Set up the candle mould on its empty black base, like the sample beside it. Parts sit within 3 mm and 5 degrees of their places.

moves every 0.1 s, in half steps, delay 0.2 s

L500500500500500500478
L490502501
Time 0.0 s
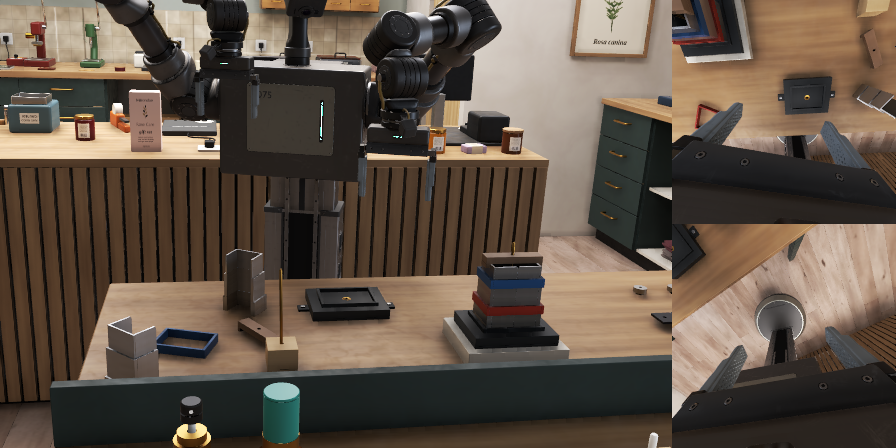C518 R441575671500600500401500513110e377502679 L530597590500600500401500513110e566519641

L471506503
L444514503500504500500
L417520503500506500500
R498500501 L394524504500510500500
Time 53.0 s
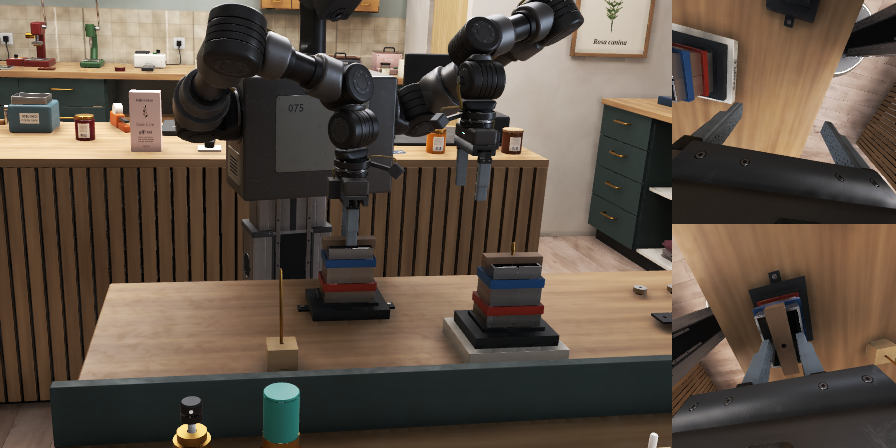C518 R510622599500600500516500401034e458529576 L569600615499600500483500599110e612514658

R497466499
R495460491
R488460476
R476468449
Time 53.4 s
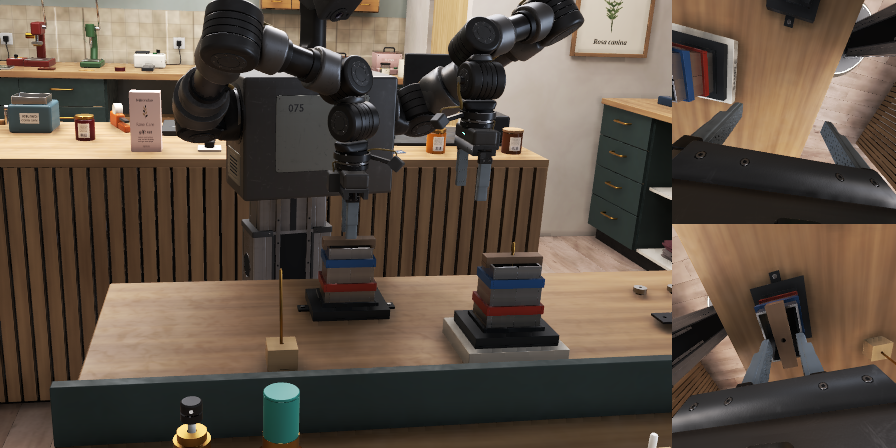C518 R510618599500600500516500401034e456526577 L569600615499600500483500599110e612514658

R465474421e441486493
R455480397e434492491
R448484388500502500500e436498491
R447484385
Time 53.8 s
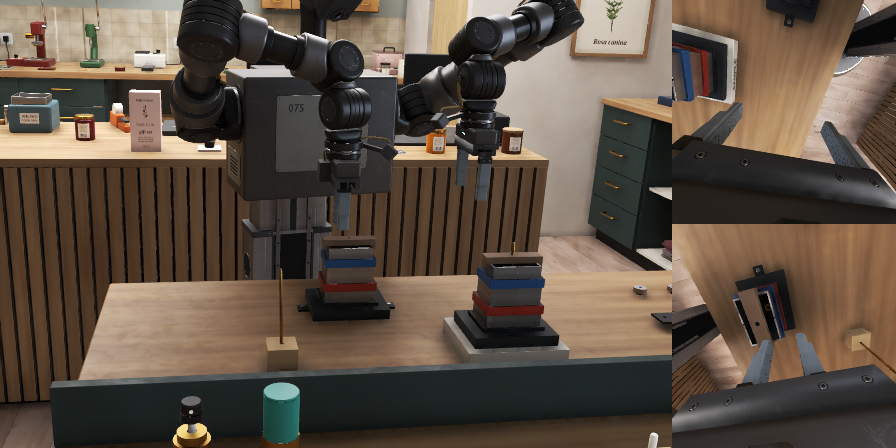C518 R504611586500600500516500401034e447522576 L569600615499600500483500599110e612514658

R447482385498502501500
R447482385498502501500
R450484386
R456488399498502501500
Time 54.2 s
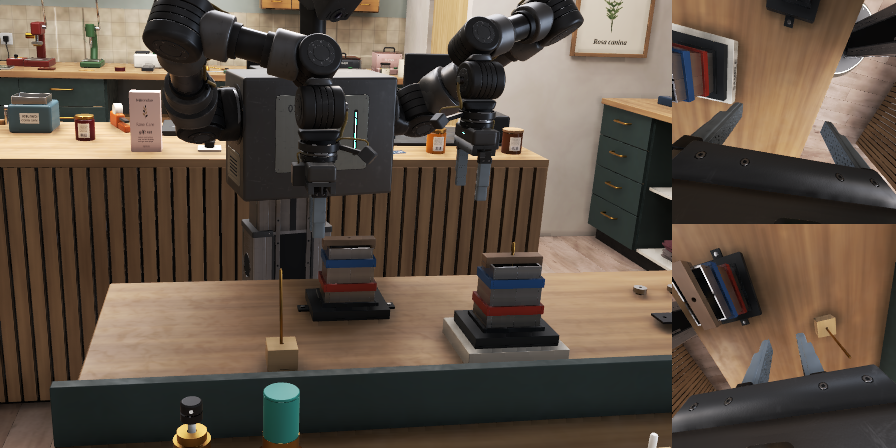C518 R493608562500600500514500401034e435523574 L569600615499600500483500599110e612515658

R462492413e500500500
R471500434
R478508450
R490516474
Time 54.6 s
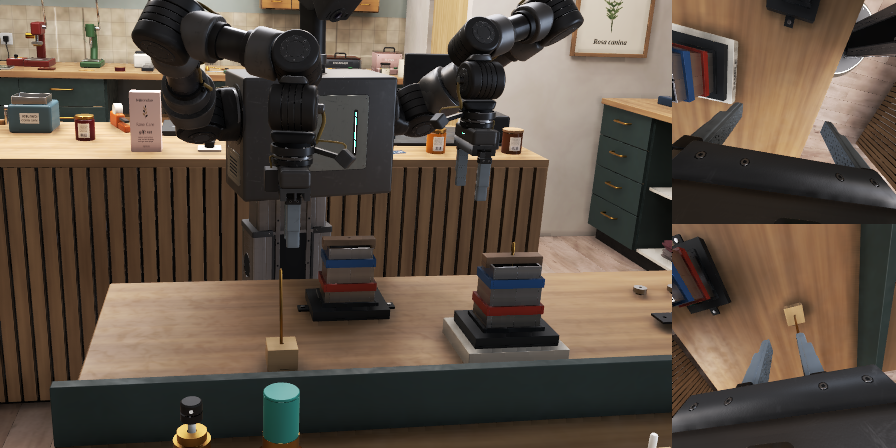C518 R484606541500600500513500401034e431524574 L569600615500600500483500599110e612515659

R497520490
R500516500
R500508500
hold
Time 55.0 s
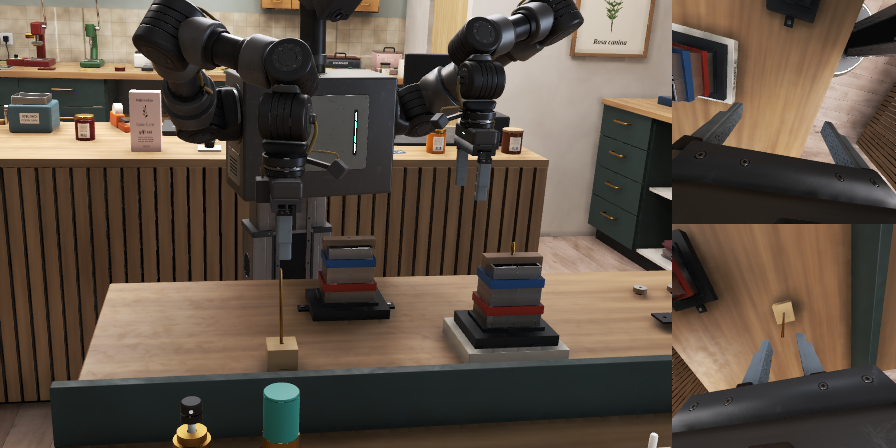C518 R482609536500600500514500401034e432526572 L569600615499600500483500599110e612515658

R501502502
hold
hold
hold
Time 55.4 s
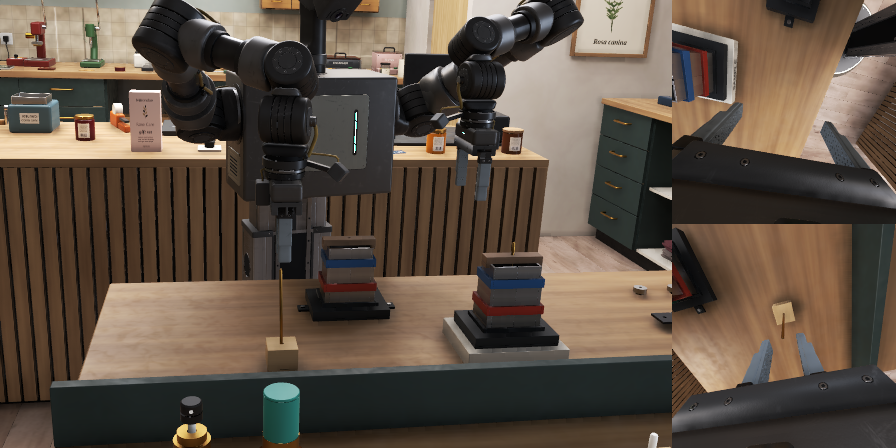C518 R482610536500600499514499401034e432526572 L569600615499600500483500599110e612515658

R498518501
R496536499
R496542499502500499500
R497534499502502499483
R498524501
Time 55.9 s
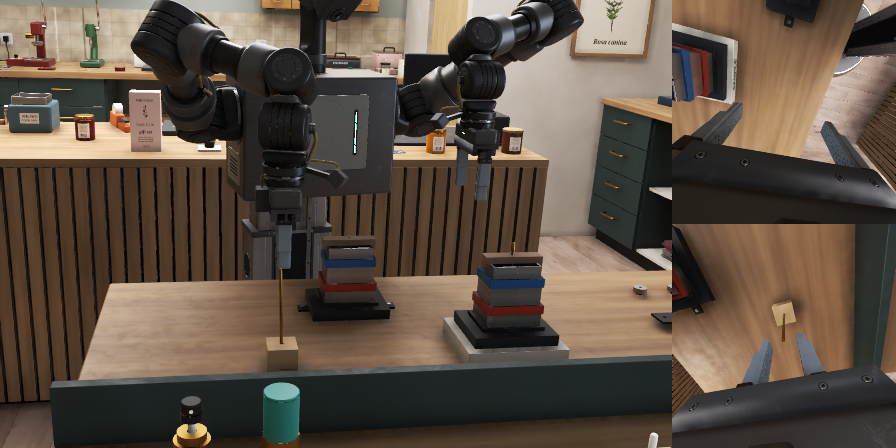C518 R482613537500600500513500401034e431529571 L569600615499600500483500599110e612515658

R500514500
R501506502
hold
hold
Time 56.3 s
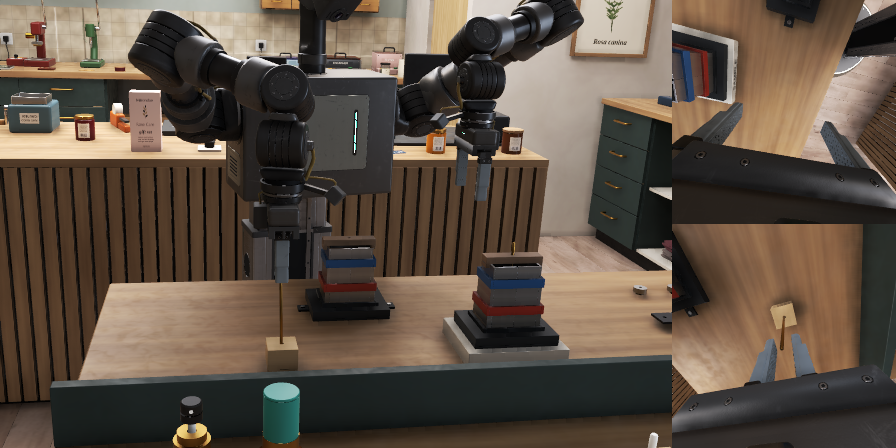C518 R481619536500600500513500401017e431532569 L569600615499600500483500599110e612515658

R500500500500500500483
hold
hold
hold
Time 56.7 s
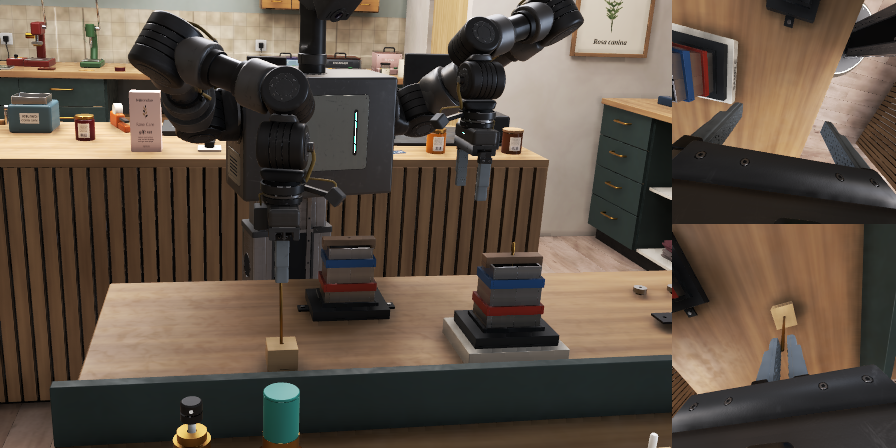C518 R481619536500600500513500401005e431532569 L569600615499600500483500599110e612515658

hold
hold
R500482500
R500462500
R500440500e504460520
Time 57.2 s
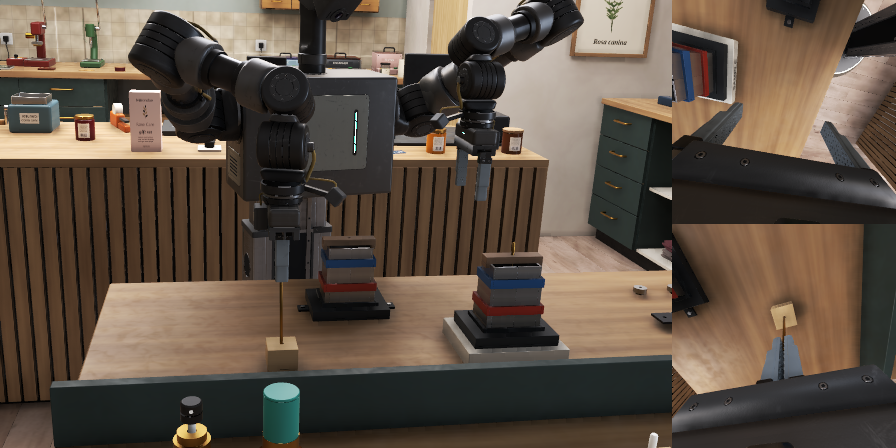C518 R481619536500600500513500401004e431532569 L569600615499600500483500599110e612515658

R502428506
R509428522
R519434542
R532440568e508446537
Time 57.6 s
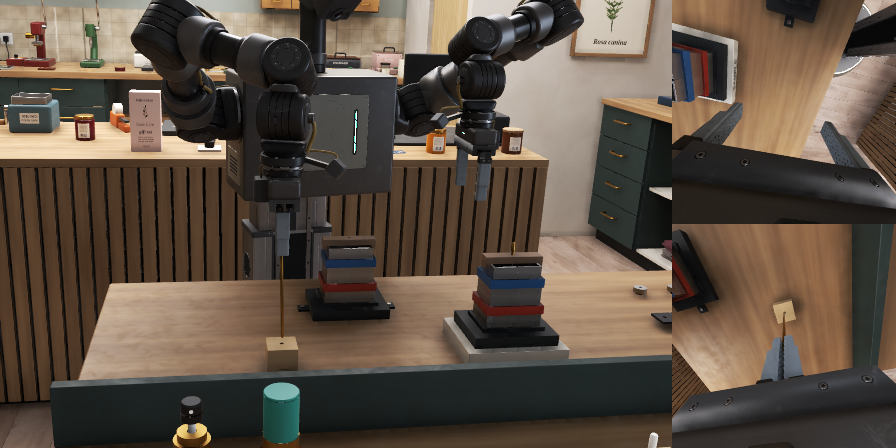C518 R482606537500600500513500401004e431525572 L569600615499600500483500599110e612514658

R541442592501498502500e512440544
R546446605e513450540
R549448610e518450543
R549452608e523450547
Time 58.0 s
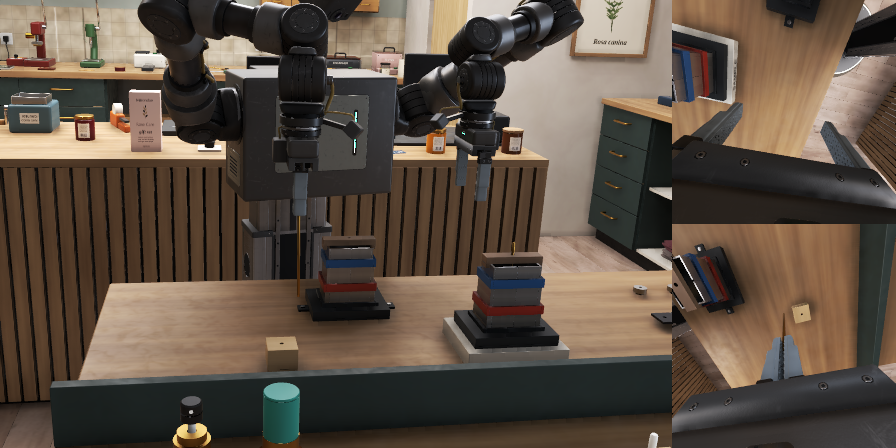C518 R489594553500600500513500401004e433515580 L569600615499600500483500599110e612515658

R549454608501500502500e526456544
R547454605e529464539
R546456601e530470537
R541466590e529478533
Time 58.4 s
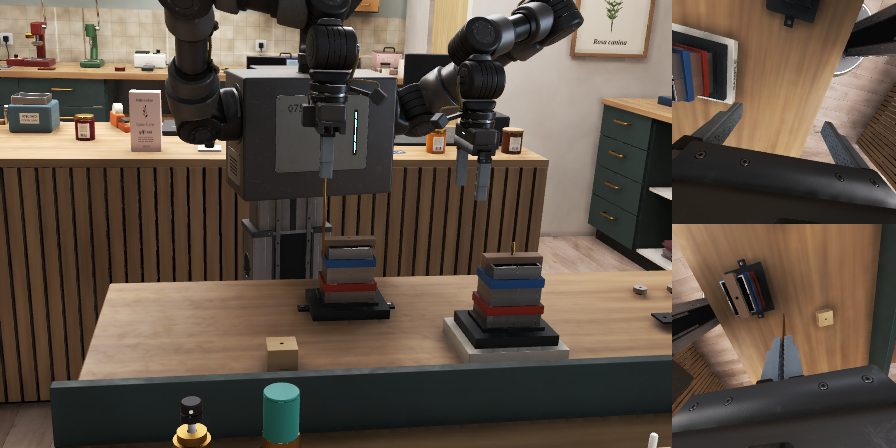C518 R499583576498600499514499401004e437505589 L569600615499600500483500599110e612515658

R535476579e527484527
R528488562e524492518
R523500547e521498508
R513512527502500499500e514504498
